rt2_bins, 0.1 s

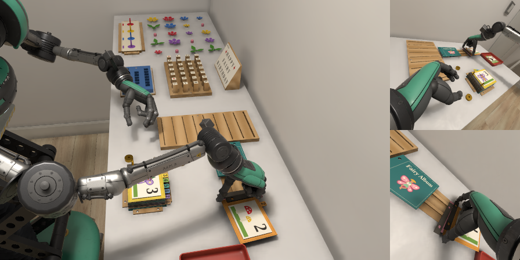R 699 -213 31, -7 -1 -100, 98 17 -7, 72, tips 15 -12 123, 15 105 123, 6 44 75, -10 41 66, -22 39 59. L 438 48 81, -12 -81 -57, -99 14 1, 33, tips 15 -23 124, 24 -71 126, 7 -71 125, -10 -41 66, -22 -39 60. Base. Camera 502 -804 719, 10 78 -62, 99 -11 2

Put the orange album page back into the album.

0 127 128 128 128 126 128 62 128 128 128 128 128 128 128 128 128 128 128 128 128 128 128 128 128 128 128 128 128 166 128 128 128 128 128 128 128 128 128 128 128 128 128 128 128 128 128 128
